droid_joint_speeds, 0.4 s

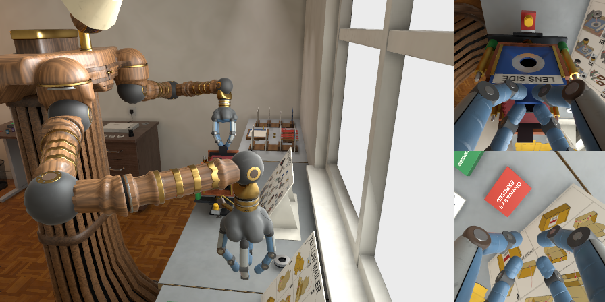R joints 69 81 -90 100 81 -92 32, 658 -460 240, 0 0 -100, 100 -1 0, 36, tips 0 -28 179, 28 0 179, 0 28 179, -28 0 179. L joints 90 79 -87 130 99 -85 -93, 474 357 301, 2 -36 -93, 68 69 -25, 20, tips 0 19 178, 19 0 179, 0 -21 179, -22 0 179. Torso joints 387. Base. Camera 724 -1199 835, -14 93 -34, 99 14 -2

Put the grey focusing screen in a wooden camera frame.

[0.00, 0.00, 0.00, 0.00, 0.00, 0.00, 0.00, 0.81, 0.000, 0.000, 0.000, 0.000, 0.000, 0.000, 0.000, 0.000, 0.000, 0.000, 0.000, 0.000, -0.03, 0.13, 0.14, -0.03, 0.15, -0.05, 0.23, 0.91, 0.000, 0.000, 0.000, 0.000, 0.000, 0.000, 0.000, 0.003, 0.000, 0.006, 0.000, 0.001, 0.001, 0.000, 0.000, 0.000]
